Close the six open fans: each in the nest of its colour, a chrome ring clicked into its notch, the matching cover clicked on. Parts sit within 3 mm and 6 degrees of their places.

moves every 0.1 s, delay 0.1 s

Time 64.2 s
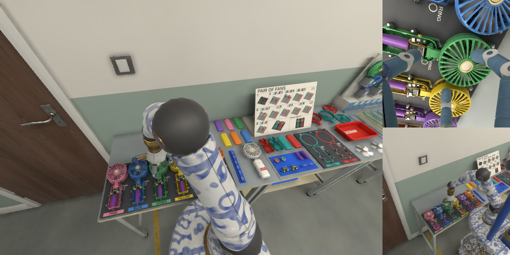C547 R461668335494600493510507599079t500452646i540523647m459524647e497546287

R549501494496517502500t500511500i490494500m510494500
R549501494495518502500t500512500i490494500m511494500
R548500494495518502500t500512500i490494500m511494500
R547500495496517502500t500512500i490494500m511494500
R546501494496517502500t500512500i489494500m511494500
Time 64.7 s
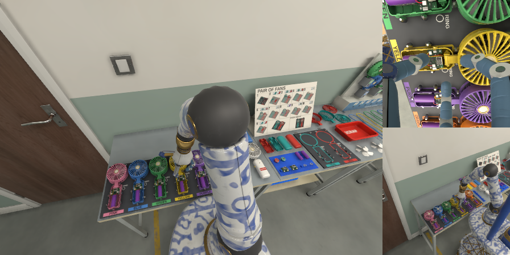C547 R487667333486598489541516590048t500465647i526515647m474515647e511541287

R545501494496517502500t500512500i491495500m506496500
R546501494496517502500t500511500i495497500m505497500
R547500494496517502500t500505500i497498500m503498500
R547500494496517502500t500501499i498499499m502499499
R548501494496518502500t500504498i492495497m508495497e506507521
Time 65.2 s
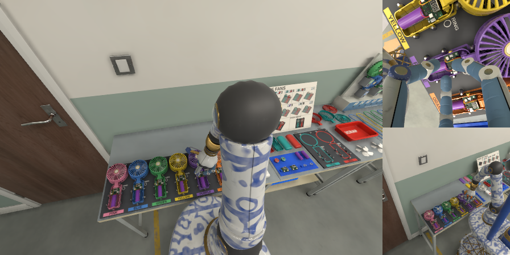C547 R512667331477596488566525571021t500482647i516509647m484509647e521540287

R548501494496518502500t500502500i499500500m501499500
R549501494496517501500t500505498i493496497m507496497
R551501493496517501500t500510496i488493493m512493493
R552501494496517502500t500499501i503501501m498502501
R554501493496517502500
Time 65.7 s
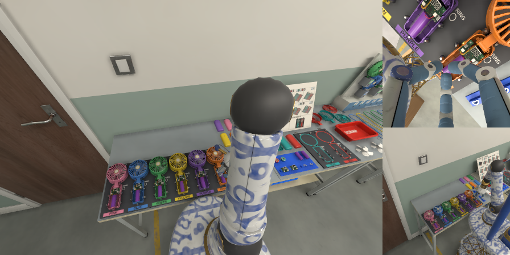C547 R538667329468594490584533543005t500487644i508505644m491505644e529541293

R554502493496515502500i508505504
R550505494496514501500m496502502
R544510495497512501500
R526514496499507500500
R511515497500503500500
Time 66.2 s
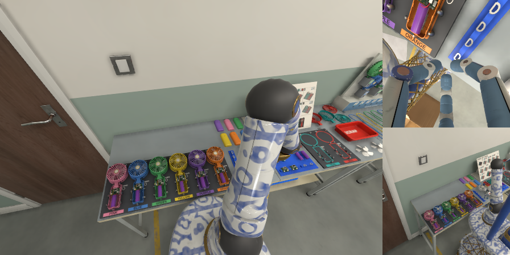C547 R565669326462592494591539515016t500483647i514508647m486508647e541549306

R502510498
hold
R500501499
hold
R500501499
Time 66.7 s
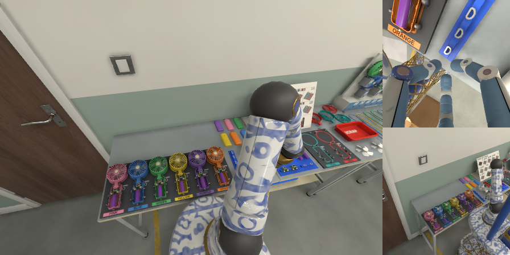C547 R568674326461592495591539513017t500483647i514508647m486508647e544552309

R498501500
R496501501
R496502501
R496502501
R496501501
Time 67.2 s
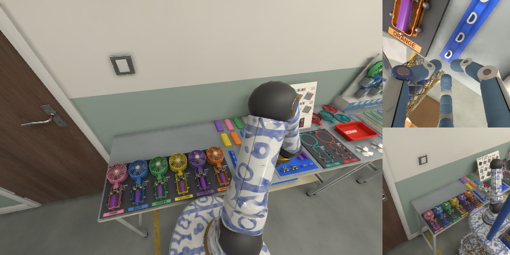C547 R566674327461592495591539513017t500483647i514508647m486508647e544552309

R496501501
R496502501
R496502501
R496501501
R496501501
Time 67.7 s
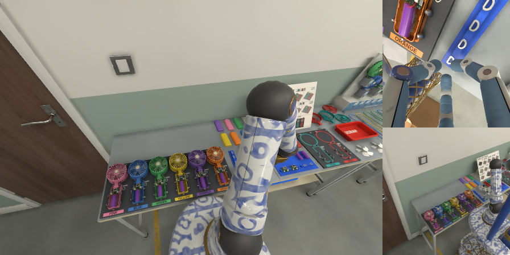C547 R564674328462592495591539513017t500483647i514508647m486508647e542551309

R496502501
R496502501
R497503501
R497504500
R498505500
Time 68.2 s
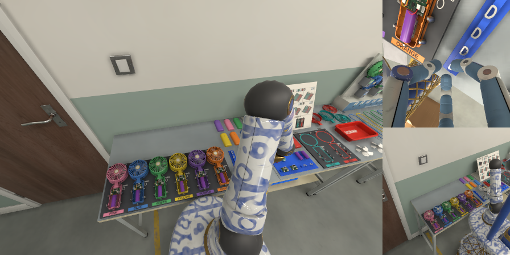C547 R562675329462592495591539513017t500483647i514508647m486508647e541551309

R500505499
R501504499
hold
R500502499
hold
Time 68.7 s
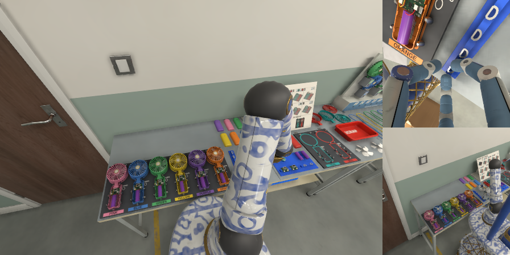C547 R561677330461592495591539513017t500483647i514508647m486508647e542552311

R500502498
hold
R501502498
R501502499
hold
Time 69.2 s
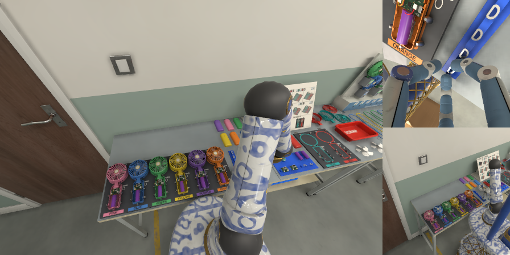C547 R561678329461592495591539513017t500483647i514508647m486508647e542553311

R500502499
hold
R501502498
R501502498
R500501499
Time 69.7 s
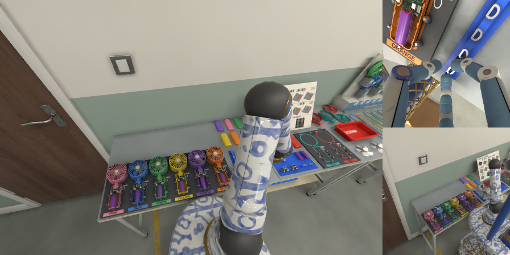C547 R561678329461592495591539513016t500483647i514508647m486508647e542553311

Rm499501500
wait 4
Rt500501500i499500500m501500500
R501501499500499500500t500505500i496498500m504498500
hold
Rt500505500i496498500m504498500
R500500498t500501499i498499499m501499499
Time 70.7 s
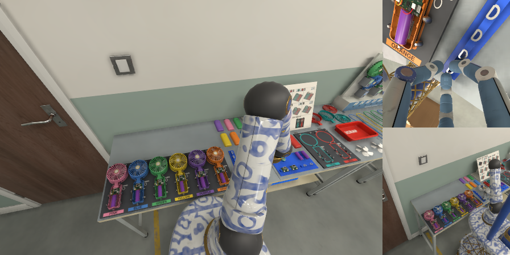C547 R561678329462592494591539513010t500488647i511506647m489506647e542553312

Rt500503499i495498498m504498498
hold
Rt500503499
Rt500501499
hold
R501496499i496499498
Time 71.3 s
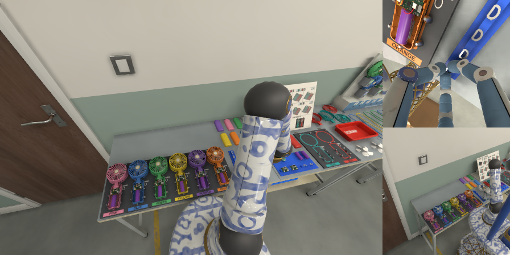C547 R561678329462592494591539513006t500491645i511505646m488505646e542553311

R500491499
R497483501
R491477505500499500500
R479480514500498500500
R468488522500496500500
